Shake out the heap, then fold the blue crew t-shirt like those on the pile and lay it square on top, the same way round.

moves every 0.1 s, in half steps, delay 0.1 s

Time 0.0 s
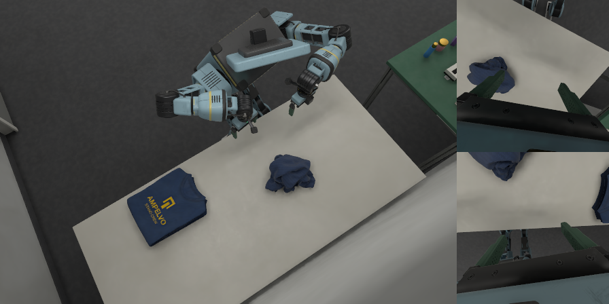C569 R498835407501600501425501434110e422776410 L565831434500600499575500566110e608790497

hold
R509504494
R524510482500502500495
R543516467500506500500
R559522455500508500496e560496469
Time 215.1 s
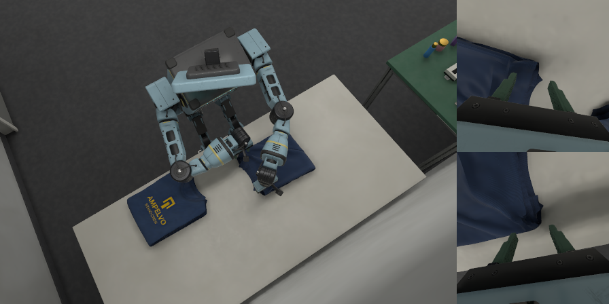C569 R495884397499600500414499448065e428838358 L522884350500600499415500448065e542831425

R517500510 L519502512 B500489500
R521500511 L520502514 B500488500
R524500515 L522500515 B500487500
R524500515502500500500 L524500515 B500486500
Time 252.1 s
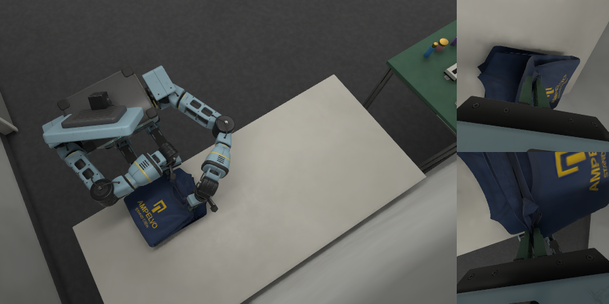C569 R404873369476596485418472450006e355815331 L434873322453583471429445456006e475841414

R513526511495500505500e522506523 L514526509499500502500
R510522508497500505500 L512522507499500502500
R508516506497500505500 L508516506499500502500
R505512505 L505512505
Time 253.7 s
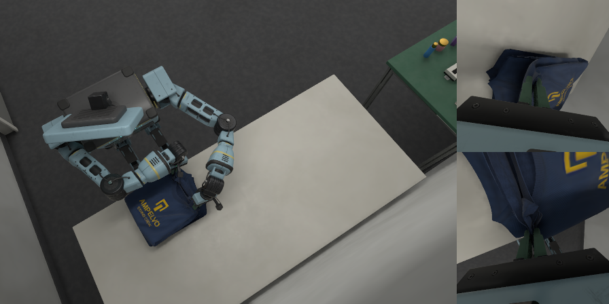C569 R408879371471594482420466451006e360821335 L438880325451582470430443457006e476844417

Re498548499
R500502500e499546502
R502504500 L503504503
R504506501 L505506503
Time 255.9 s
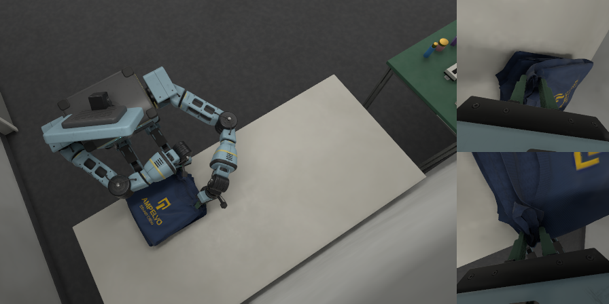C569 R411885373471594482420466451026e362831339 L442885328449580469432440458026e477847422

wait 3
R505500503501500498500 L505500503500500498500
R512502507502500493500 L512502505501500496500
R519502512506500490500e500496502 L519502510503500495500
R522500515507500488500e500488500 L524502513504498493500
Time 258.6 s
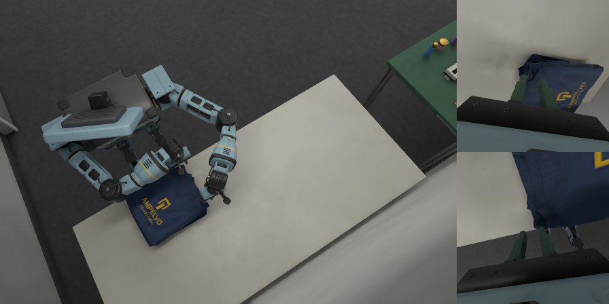C569 R420866377500600500415500448026e357822332 L454866331471594482420465451026e478831416

R473440476e478464479 L495440487
R471444474e474450478 L491444490
R469448473e468442477 L490448492
R465448474 L490448494
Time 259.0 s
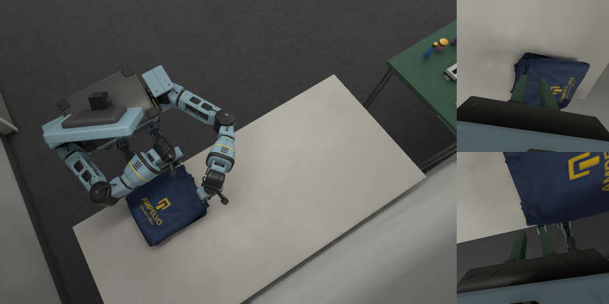C569 R414853371500600500415500447026e350812327 L452853329471594482420466451026e476825412

R462450470e464460478 L489450497
R460452471e457454477 L487454497
R455452468e453456476 L487452497
R453456466e451468477 L485454499e495480495
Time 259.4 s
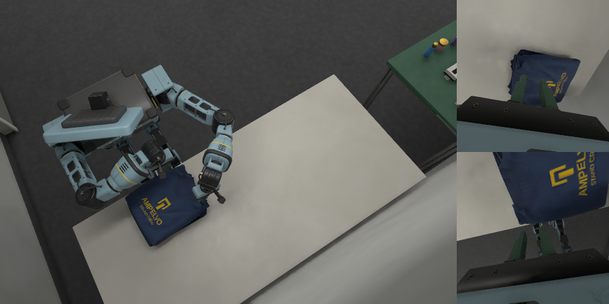C569 R405842364500600500415500448026e341803321 L449842328471594482420466451026e474819409

R451460467e445460478 L484460502e496476493
R449462467e442462481 L483464504e494480493
R451462467e444470483 L484460504
R454474470e455488484 L485476506
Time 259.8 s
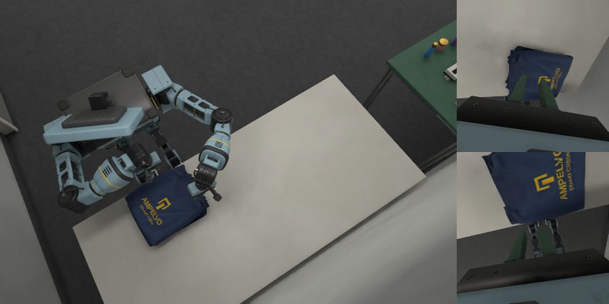C569 R394834357500600500415500448026e328796317 L446834329472594482420466451026e473814408

R466480477498500500500e464496486 L489482505
R478488485e480498493 L493486504
R490496494e489498497 L497494503
R497498497e498502499
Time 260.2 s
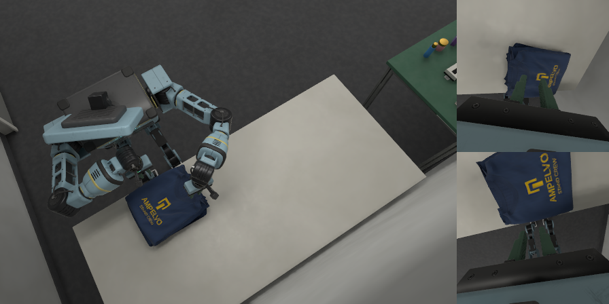C569 R389831353500600499415500448026e323795315 L444831330471594482420466451026e473813408

hold
R500500500
R498500500500500500507 L500498500500500500507
R489496497e482482500 L505494503
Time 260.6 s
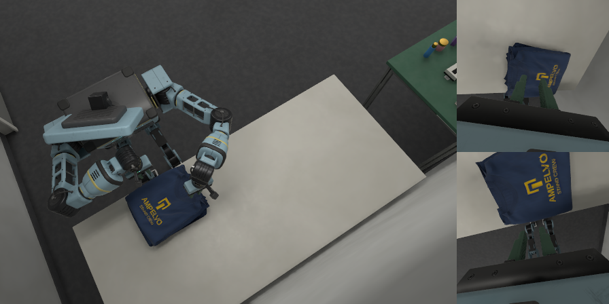C569 R388831353500600499415500448030e323795315 L444831330471594482420466451032e473813408

R477490491501500498519e463472499 L510490506500500502517
R464482488503500495500e451480493 L515482511
R455478484505500495517 L519478512498500500516
R450474481505500495500 L521476511
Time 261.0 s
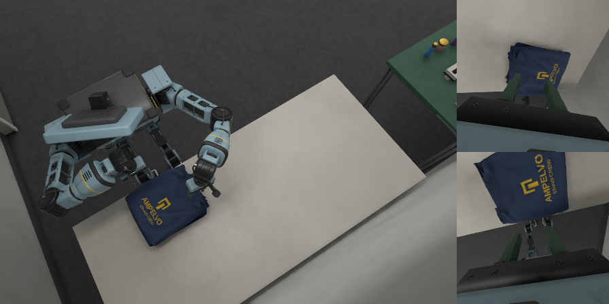C569 R381827351503600501415503448062e313791313 L447827332471594482420465451062e474811410

R450476479503500495516 L519478512499500502516
R450476479503500495500 L520474514
R450476481503500495516 L522474513500500502517
R448476482503500495500 L522476513500500502500e505478513
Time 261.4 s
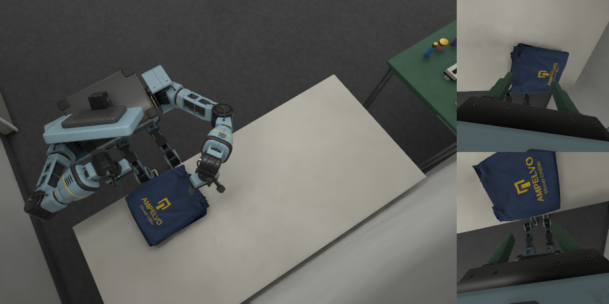C569 R370822346507600504415508448092e300793311 L452822335469593481421464451092e475809412

R450476481503500495512e442502500 L522478513499500502513e506474517
R455480484503500495500e445502501 L519478512e503480514
R462482487503500495506 L515480511498500500505
R470488489 L512488507
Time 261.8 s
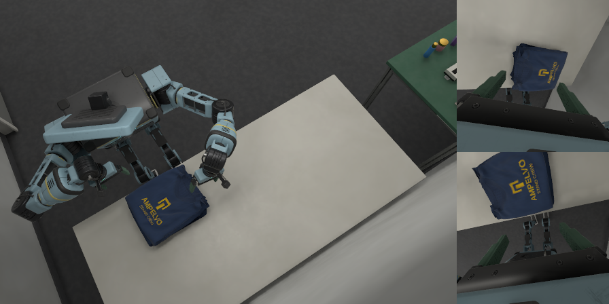C569 R360817343511599507416513448110e287794311 L456817337468593480421462451110e476805415

R481490490 L509490504
R491494496
hold
hold
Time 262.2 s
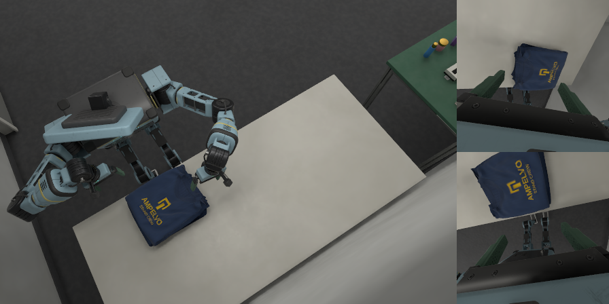C569 R358816342512599507416513448110e285794311 L457816338468593480421462451110e476804415

hold
hold
hold
hold
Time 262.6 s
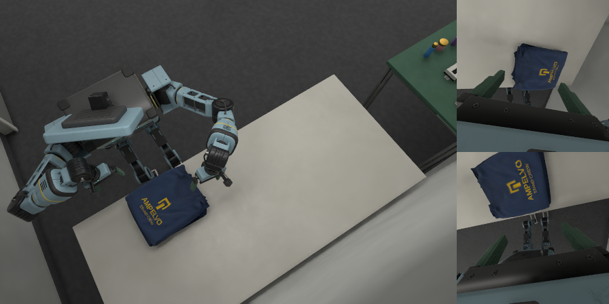C569 R358816342511599507416513448110e285794311 L457816338468593480421462451110e476804415

hold
hold
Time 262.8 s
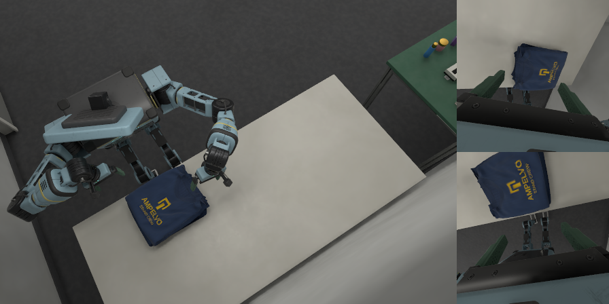C569 R358816342511599507416513448110e285794311 L457816338468593480421462451110e476804415

hold
hold
hold
hold
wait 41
done
